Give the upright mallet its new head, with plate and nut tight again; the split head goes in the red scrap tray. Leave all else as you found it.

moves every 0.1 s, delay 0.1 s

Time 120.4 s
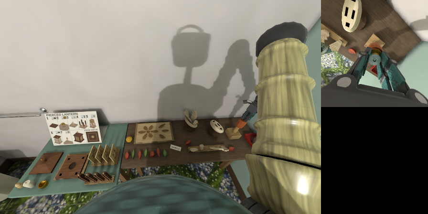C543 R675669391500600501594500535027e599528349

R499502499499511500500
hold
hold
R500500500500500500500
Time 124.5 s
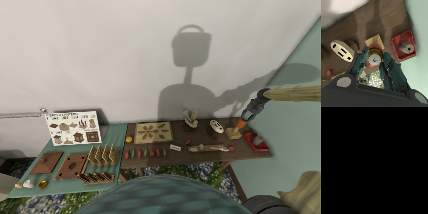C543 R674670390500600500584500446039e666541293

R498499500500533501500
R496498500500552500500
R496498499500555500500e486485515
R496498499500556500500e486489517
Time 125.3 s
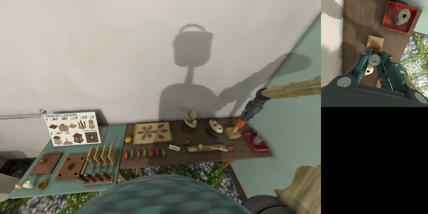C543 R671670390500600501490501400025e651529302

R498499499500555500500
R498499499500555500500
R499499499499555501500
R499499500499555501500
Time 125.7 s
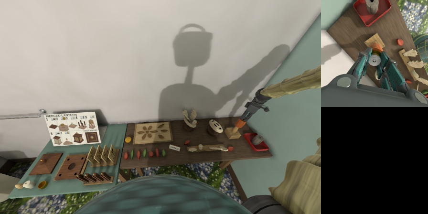C543 R671670390501600501420501441025e640521313

R499500500499555501500
R500500499499554501500
R500500499499554501500
R501500499499555501500
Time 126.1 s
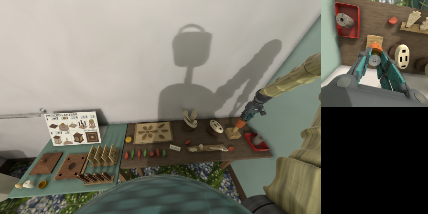C543 R673670390501600500402501519025e631519323

R501500499499555501500
R501501499499555501500
R502501499499555501500
R501501499499555500500e475505519
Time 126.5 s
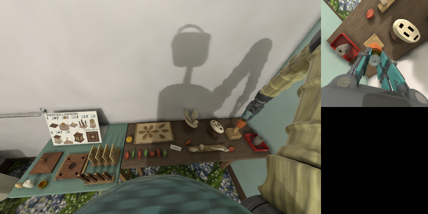C543 R675670391500600500448500586025e623520333

R500501499499555500500
R499501498499554500500
R499501498499554500500
R499501499498555500500
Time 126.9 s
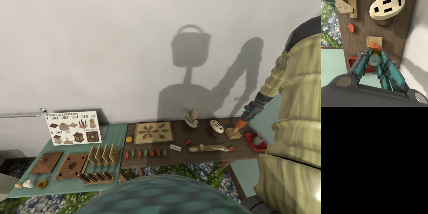C543 R675669391499600501528500596025e612522340

R499501499498555500500
R498502498499555500500
R499502498499551500500
R499502498499531501500
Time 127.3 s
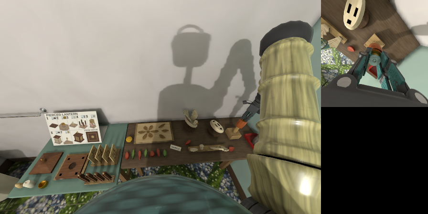C543 R675669391500600501590500543025e599528349

R499502498499511501500
hold
hold
R499500500500500500500
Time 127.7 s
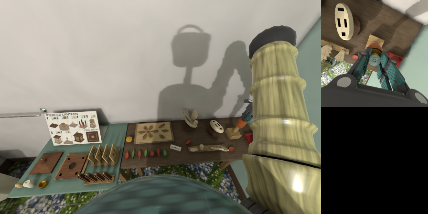C543 R675669391500600501599500516025e595530352

hold
hold
hold
R499499500500500500500
hold
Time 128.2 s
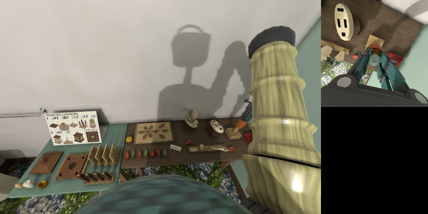C543 R675669391500600501599500515025e595530352

hold
hold
R499499499500495500514
R499500498500476500500
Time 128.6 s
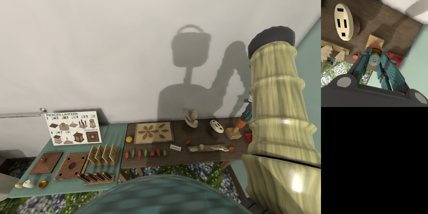C543 R675669391500600500599500516025e595530352

R499501498500457500500
R499501498500448500500
R499501499500445500500
R499501500500445500500
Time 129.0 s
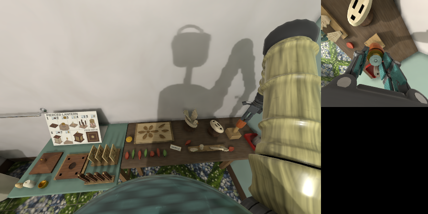C543 R675670390500600500570500572040e602526347

R499501500500446500500
R499500500499445500500
R499500500499445500500
R499500500500445500500
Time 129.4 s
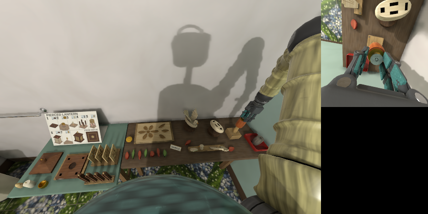C543 R675670390500600499494501600040e614521338

R499500499500446500500
R499500499500445500500
R499500500500445500500
R500499500500446500500
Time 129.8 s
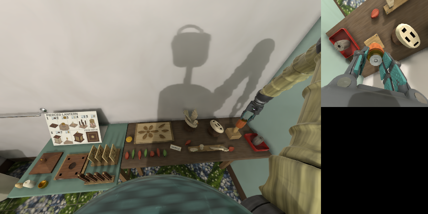C543 R675670390500600500422500562040e627520329

R500499500500446500500
R499499500501446500500
R499499500501445499500
R499499500500445499500
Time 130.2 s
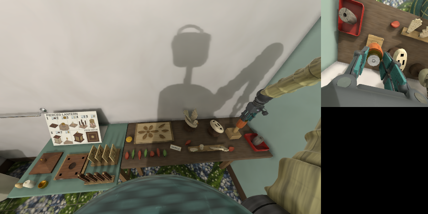C543 R675670390500600500401500485040e639522319

R499499500500445500500
R499499500500446500500
R499499499501446500500
R499499499501446500500
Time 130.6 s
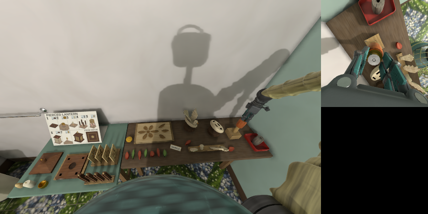C543 R675670390500600500445500416039e650526310

R499499500501445499500
R499499500500445499500
R498499500500446499500e521520479
R499499500500446500500
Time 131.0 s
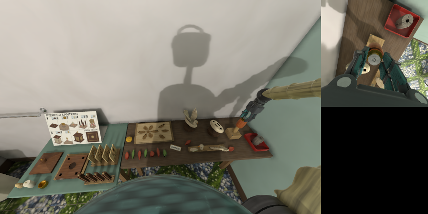C543 R675670390500600500525500403039e659533300

R499499499500445500500
R499499499501445500500
R499499500501450499470
R498499500500486499500e504507497
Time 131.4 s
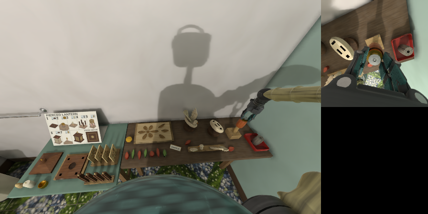C543 R674670390499600500588501452039e667542292

R497499500500528500500
R497499499500549501500
R496499499500554501500
R496499499500554500500
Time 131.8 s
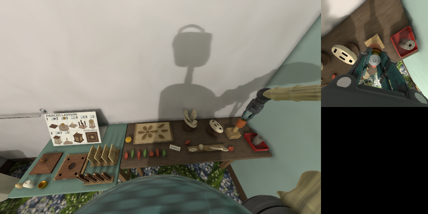C543 R672670390499600501563501422025e663539294

R496499500499553500500e485489518
R497499500499554500500e486492518
R498499500499554500500
R498500499500553500500
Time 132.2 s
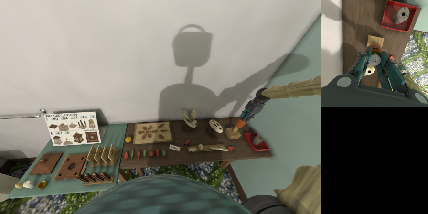C543 R671670390500600501486501401025e654530301

R498500499500553500500
R498500499499553501500
R499500499499553501500
R499500499499553501500
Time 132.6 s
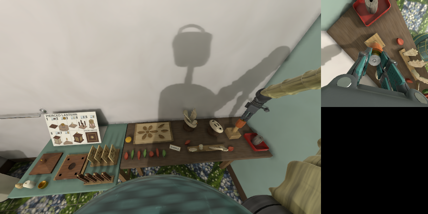C543 R672670390501600501419501442025e644523311

R499500499499553501500
R500500499499553501500
R500501500499552501500
R500501499499553501500
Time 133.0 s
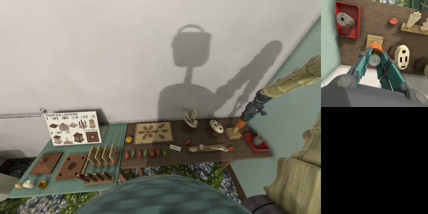C543 R674670390501600500402501518025e635520321

R500501499499553501500
R501501499499553501500
R500501499500554501500
R499501499500554501500
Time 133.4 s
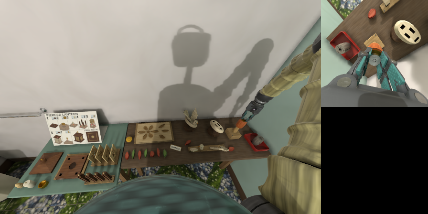C543 R675670391500600500444500583025e625520330

R498501499499552500500
R498501499499537500500
R499501499500520500500
R500499499500500500500
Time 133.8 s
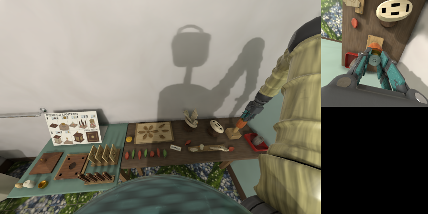C543 R676670390500600500503500600025e615522338

hold
hold
hold
hold
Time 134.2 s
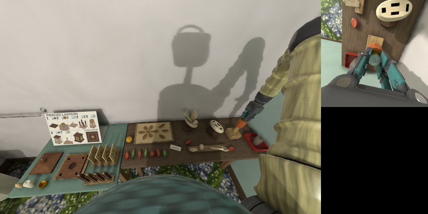C543 R675670391500600500500500600025e615522338

hold
R499499500500500500518
hold
hold
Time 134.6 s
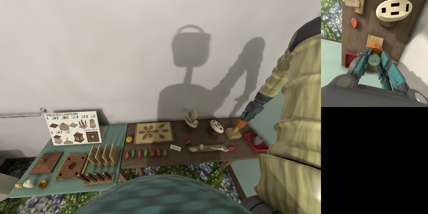C543 R675670391500600500500500600037e615522338

hold
R499499499500500500506
R500493499
R500484499
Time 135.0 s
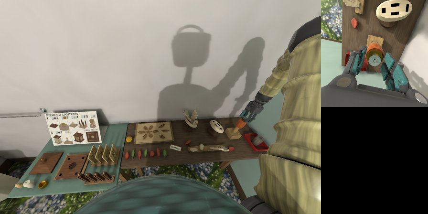C543 R675669390500600500500500600050e615522338

R499478499501499498500
R499478499503499495530
R498479498505499492500
R497478497507499489500
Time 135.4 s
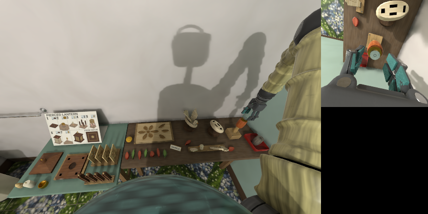C543 R676661390505600503499497600073e612515336

R496475495508498488500
R495472493508498487500
R494472492508498486500
R493475492508498486500
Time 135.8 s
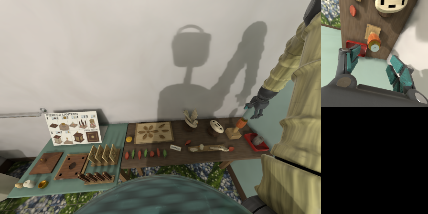C543 R674650388523596516495485599080e603503331

R494484494507499488500
R496496496505499491500
R499502499503499494500
hold
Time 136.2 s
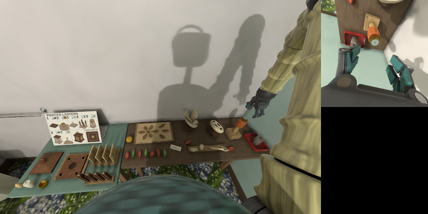C543 R672645386537589525489477597080e596495328

hold
hold
hold
hold
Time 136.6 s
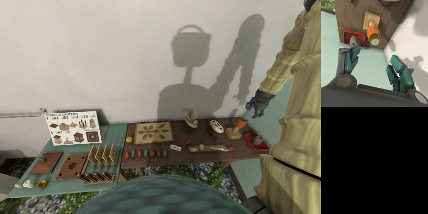C543 R672645386538589526489477597080e595496329

hold
R501500500
R502500499
hold
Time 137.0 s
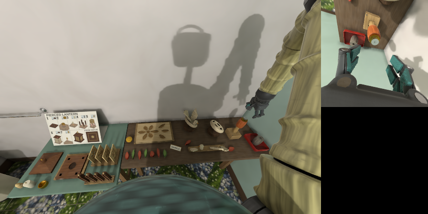C543 R673645386538589526489477597080e595496329

hold
hold
hold
hold
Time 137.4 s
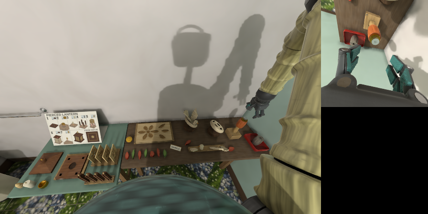C543 R673645386538589526489477597080e596496329

hold
hold
hold
hold
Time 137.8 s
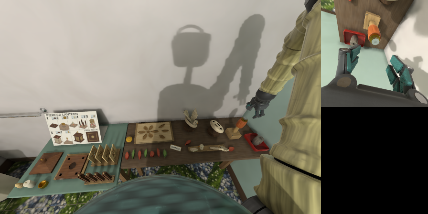C543 R673645386538589526489477597080e595496329

done
